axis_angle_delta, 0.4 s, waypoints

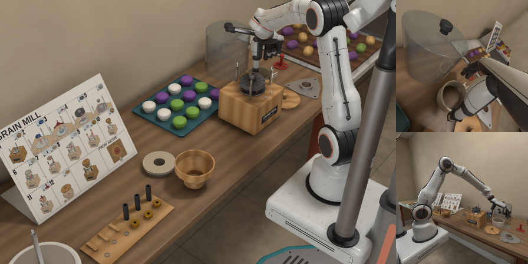R 611 -370 92, 0 0 -100, 42 -91 0, 126, tips 21 -7 177, 34 140 178, 9 140 178, -14 57 94, -30 55 85. Base. Camera -419 1211 1275, 50 -59 -63, -76 -65 1

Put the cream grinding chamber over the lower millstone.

position: -0.5 0.3 -4.3; gripper: 12.5; thumb: 0.0 0.0 0.0; index: 0.0 -0.1 0.0; middle: 0.0 0.0 0.0; ring: 0.0 0.0 0.0; little: 0.0 0.0 0.0
base: 0.0 0.0 0.0
